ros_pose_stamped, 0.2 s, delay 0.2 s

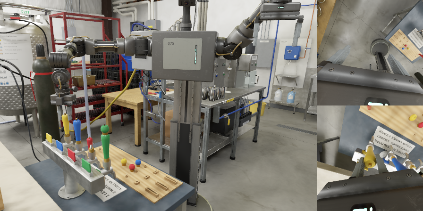R 490 -508 297, 0 0 -100, -21 98 0, 33. L 493 397 671, 0 0 -100, 0 -100 0, 110. Base. Camera 1350 267 655, -92 -30 -26, -31 95 1
right_pose: {position: {x: 0.4900, y: -0.5085, z: 0.2974}, orientation: {x: -0.104, y: 0.995, z: 0.001, w: 0.002}}
right_gripper: {position: 0.0327}
left_pose: {position: {x: 0.4933, y: 0.3968, z: 0.6711}, orientation: {x: 1.000, y: 0.000, z: 0.000, w: 0.000}}
left_gripper: {position: 0.1100}
base: {forward: 0.0000, left: 0.0000, turn_left: 0.000}

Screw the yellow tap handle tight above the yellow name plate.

right_pose: {position: {x: 0.4902, y: -0.5086, z: 0.2972}, orientation: {x: -0.037, y: 0.999, z: 0.001, w: 0.002}}
right_gripper: {position: 0.0000}
left_pose: {position: {x: 0.4932, y: 0.3969, z: 0.6710}, orientation: {x: 1.000, y: 0.000, z: 0.000, w: 0.000}}
base: {forward: 0.0001, left: 0.0000, turn_left: 0.000}
